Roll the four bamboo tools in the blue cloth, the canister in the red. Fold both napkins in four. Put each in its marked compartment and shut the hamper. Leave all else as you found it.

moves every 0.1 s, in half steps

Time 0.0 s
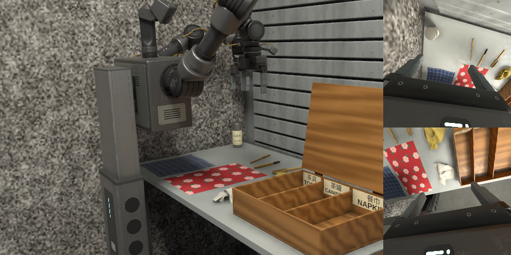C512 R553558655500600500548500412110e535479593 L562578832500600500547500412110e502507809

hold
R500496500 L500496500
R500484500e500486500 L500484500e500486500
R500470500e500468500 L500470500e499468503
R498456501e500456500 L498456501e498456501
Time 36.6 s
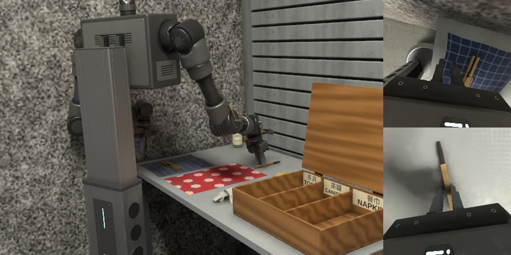C512 R576660754524596513550500413012e527591680 L435641778493599512588500547016e366595748

hold
hold
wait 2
R497476499
R490452498
R475434498500492500500
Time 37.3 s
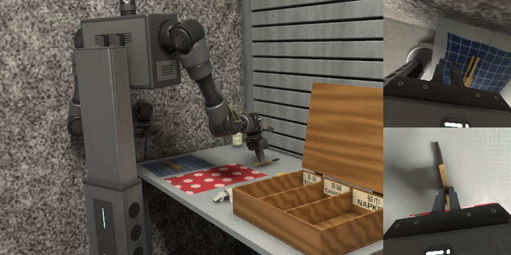C512 R576655754524596514550500413011e526592679 L435641778493599512588500547016e366595748

R460434498500484500500
R450456500500474500500
R443482504500468500500
R440498507500464500500
R440502507500464500500
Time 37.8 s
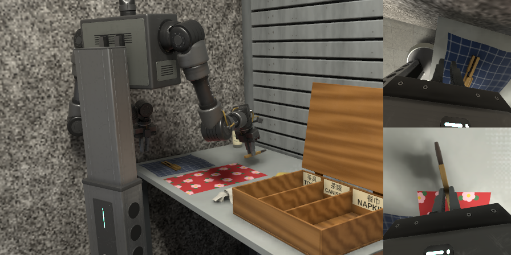C512 R564646755521596518566500425011e518595675 L435641778493599512588500547016e366595748

R440502507500464500500
R440502507498464501500
R440500507500464500500
R440500507501464502500
R438500508501464502500
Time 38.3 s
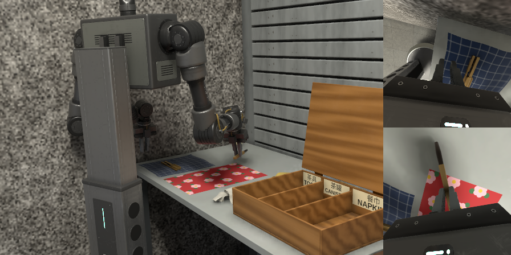C512 R549646756515596524587499450011e510597673 L435641778493599512588500547016e366595748

R440500507500464500500
R437500506500464500500
R434500510500464500500e476502506
R425502514498464501500e477500508
R418502517498464501500e475500509
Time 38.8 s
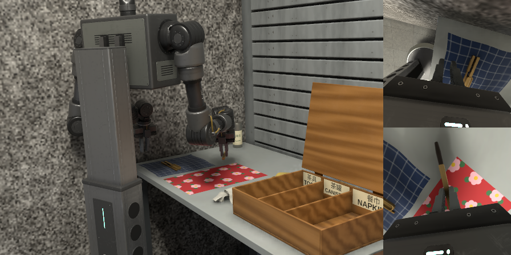C512 R530647759505596527599499484011e503598674 L435641778493599512588500547016e366595748

R410502518501464502500e474500510
R408502519500466500500
R409500521500466500500
R409500521501464502500
R409502521501464502500
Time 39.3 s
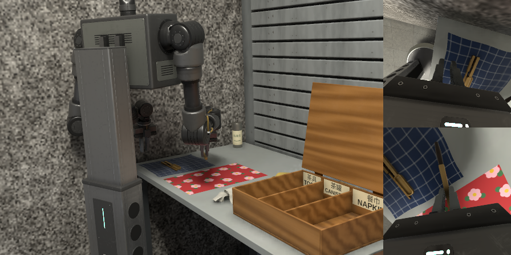C512 R506647764496596527599500516011e498598677 L435641778493599512588500547016e366595748

R406502520500464500500
R407502522500464500500
R409506523498466501500
R418514528501472502500
R432524528501482502500
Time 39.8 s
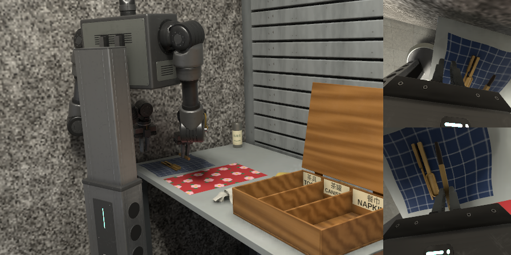C512 R485648769489596525591500543011e496596684 L435641778493599512588500547016e366595748

R456530524
R475526518500498500500
R491514510
hold
R500500500
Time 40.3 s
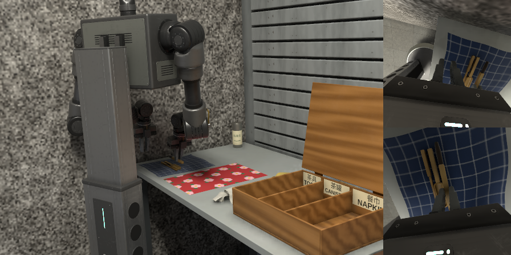C512 R476654774487596524588500548011e499595688 L435641778493599512588500547016e366595748

hold
hold
R500502500
R499506498
R499508498
R499508498
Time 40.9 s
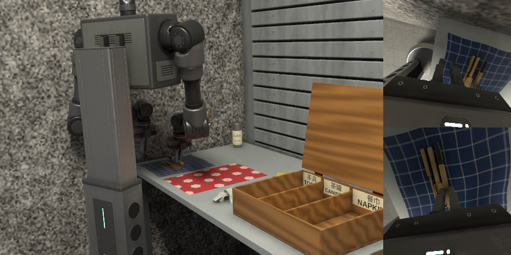C512 R476655774487596524588500548011e499595688 L435641778493599512588500547016e366595748

R499508498
R501508497
R501508497
R499508498
R499506498
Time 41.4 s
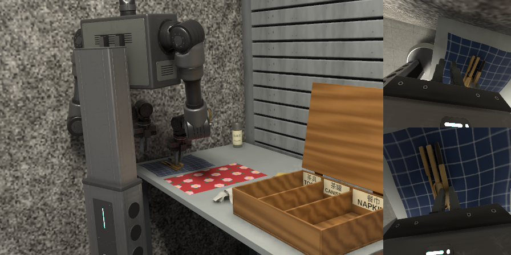C512 R476657773487596524588500548011e500595688 L435641778493599512588500547016e366595748

hold
hold
hold
R500500500500500500510
R500500500500500500509
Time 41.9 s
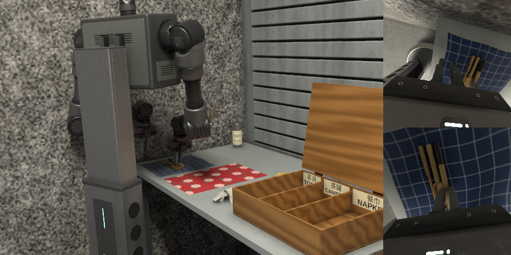C512 R476657773487596524588500548011e500595688 L435641778493599512588500547016e366595748

hold
hold
hold
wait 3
Re509498505
Re521494513
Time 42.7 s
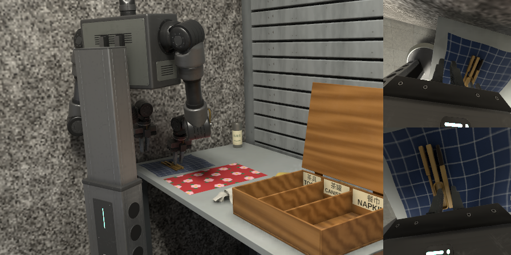C512 R476657773487596524588500548020e501594688 L435641778493599512588500547016e366595748

Re532490518
Re536488521
R501486497501498502510e524492514
R503464492
R513440485500504500500
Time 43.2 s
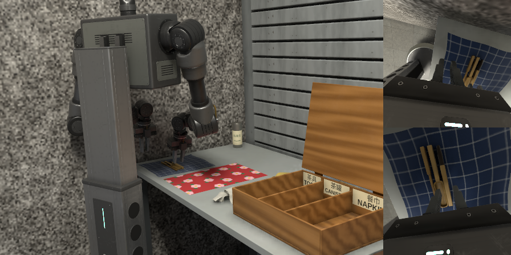C512 R476654773487596525588500548030e507593691 L435641778493599512588500547016e366595748

R528424479500512500500
R546432475502522499500
R560458478504532498500
R566480481504536498500
R569488482504538500500
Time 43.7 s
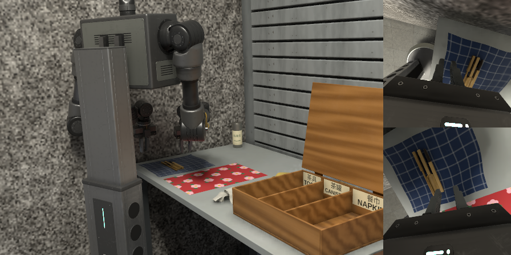C512 R486641768492595529595498532030e497596683 L435641778493599512588500547016e366595748

R569490482504538500500
R566488481504536498500
R566488481504536498500
R566488481505538498500
R567488483506538499500
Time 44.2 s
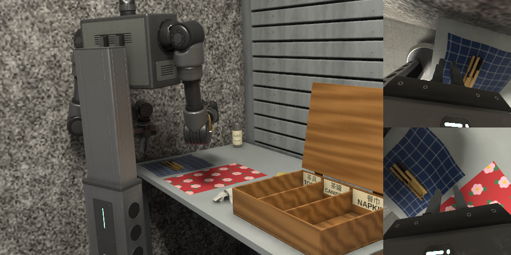C512 R505637763504594534600497495030e502598675 L435641778493599512588500547016e366595748

R568488481506538499500
R566488481504536500500
R566488481504536498500
R564488482505536498500
R568488481505538498500
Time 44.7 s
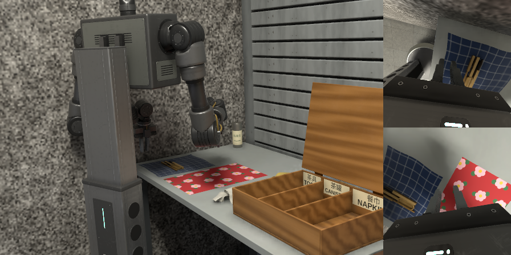C512 R521634759515593535594498466030e509598668 L435641778493599512588500547016e366595748

R567488479504538500500
R567488479504536500500
R565490478504536498500
R562488477503538497500
R557490475503538497500
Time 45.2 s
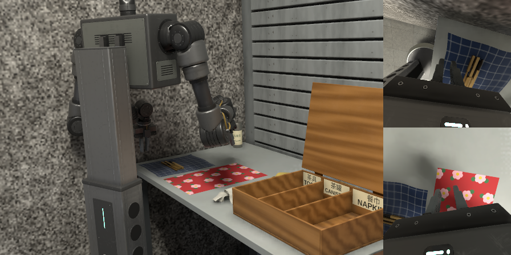C512 R540631753528591531575499434030e517597663 L435641778493599512588500547016e366595748

R556490473503538497500e533492490
R554490469501538497500
R552490468501536497500
R552492468501536497500
R552492468500538496500
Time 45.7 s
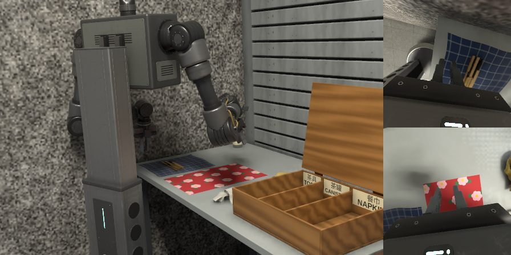C512 R554629745539590521549499413030e524595660 L435641778493599512588500547016e366595748

R552492468498538496500
R552492468499538498500
R552492468501536497500
R549492467500536496500
R549490467500538496500
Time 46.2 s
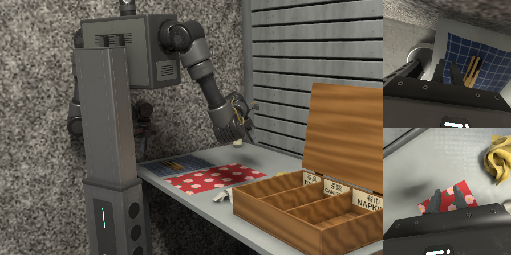C512 R566627737546589508521498402030e530593659 L435641778493599512588500547016e366595748

R549492467498538496500
R549492467501536497500
R550492469501536497500
R549490467500538496500
R547490468498538496500
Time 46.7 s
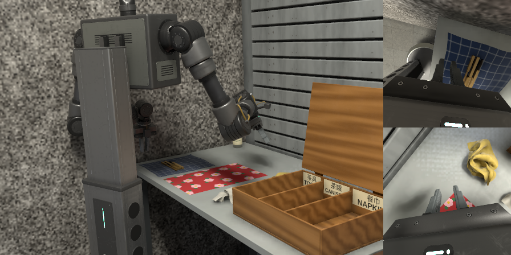C512 R580625728548587491484499401030e536590660 L435641778493599512588500547016e366595748

R549492467499538498500
R547492468501538497500
R543492470500534496500
R540492471500530496500
R531494477499526498500
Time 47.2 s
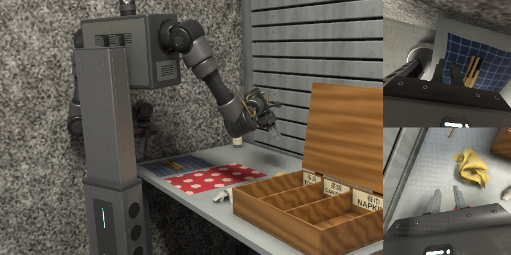C512 R592623720545586476453500411030e541587662 L435641778493599512588500547016e366595748

R523494483500520500500
R514496492500512500500
hold
R500500500499500498500
hold
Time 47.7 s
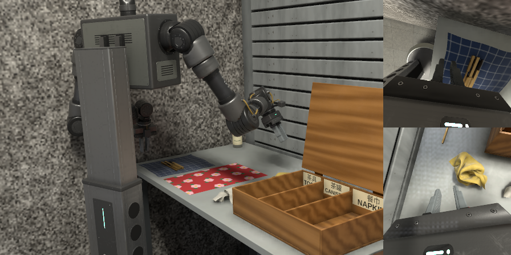C512 R595622718543586471445500417030e543586663 L435641778493599512588500547016e366595748

hold
Re493504503
R500510500e493512503 L500510500e501510493
R500526500e496528502 L500526500e501526493
R500542500e499540498 L500542500e500540496
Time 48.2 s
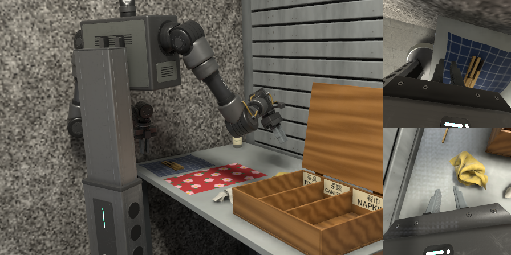C512 R595625718543586471445500416030e542589663 L435643777493599512588500547016e366598747

R500552500e499544498 L500550500e499544498
R500552500e499544498 L500550500e499544498
R500548500e499544498 L500548500e499544498
R500542500e499544498 L500544500e500544500
R500532500e500544500 L498534501e499542503
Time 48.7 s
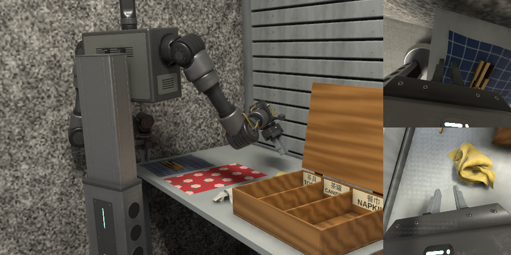C512 R595637718543586471445500416030e543600663 L435656777493599512588500547016e366609747

R500516500e499530503 Le500530504
hold
L500500500
hold
hold
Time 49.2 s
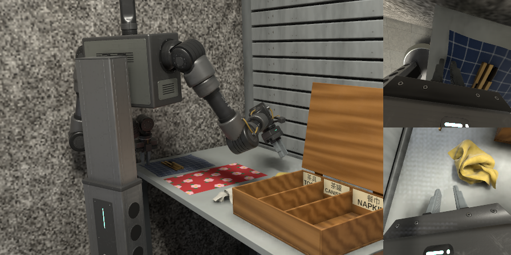C512 R595639718543586471445500416030e542604663 L435658778493599512588500547016e366613748

hold
R514500492500506500500
R530500484500512500500
R547500477500518500500
R557500470500524500500
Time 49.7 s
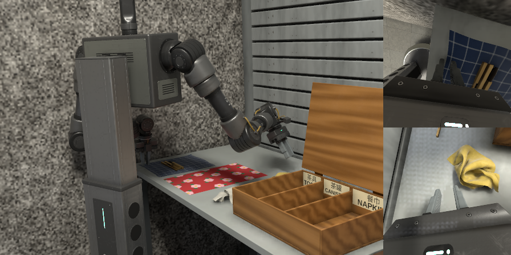C512 R602639714540586467437500422030e545603664 L435658778493599512588500547016e366613747

R562498468499526498500
R562498468499526498500
R563498470500524500500
R562498468500524500500
R560498469499524498500
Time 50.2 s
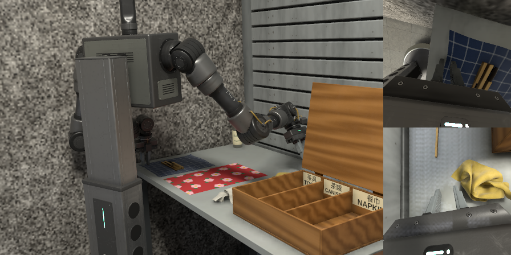C512 R618639706532585458421499439030e553596667 L435658778493599512588500547016e366613747

R560500469499526498500
R561502466499524498500
R560508462499520498500
R553516457500512500500
R549524452500506500500
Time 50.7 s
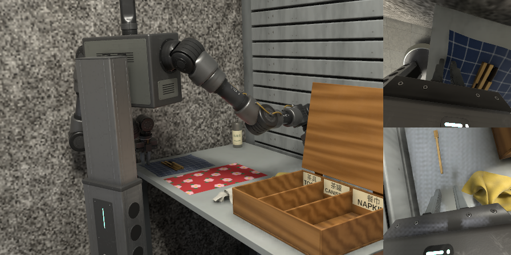C512 R634642696524585453411499454030e562588671 L435658778493599512588500547016e366613748

R543528450
R541532449
R539536450
R534540454
R529542461
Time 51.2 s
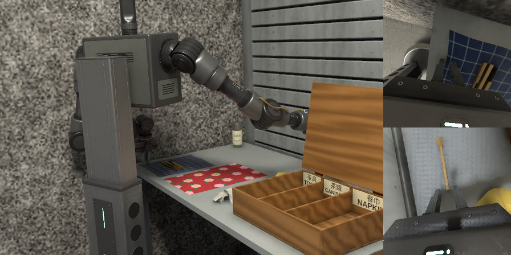C512 R644651683524585452411499454030e567583670 L435658778493599512588500547016e366613747

R521542469
R514534478
R507524486
R503512492
hold
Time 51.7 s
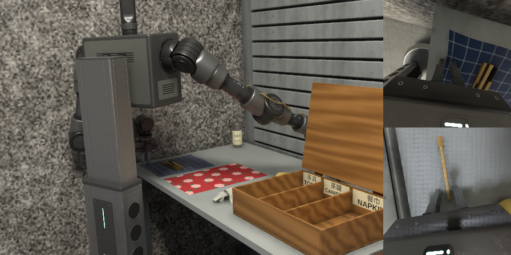C512 R646658679524585453411499454030e569579675 L435658778493599512588500547016e366613748

hold
hold
R500504500
R500508500
R498510501
R498510501
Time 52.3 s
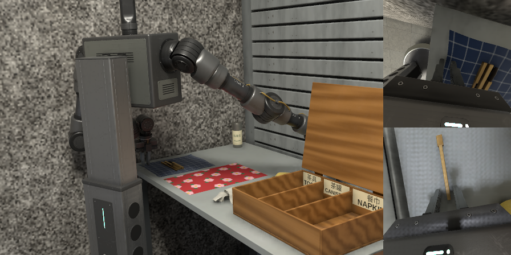C512 R646659679524585453411500454030e570578677 L435658778493599512588500547016e366613747

hold
hold
hold
R500500500502500499470
hold
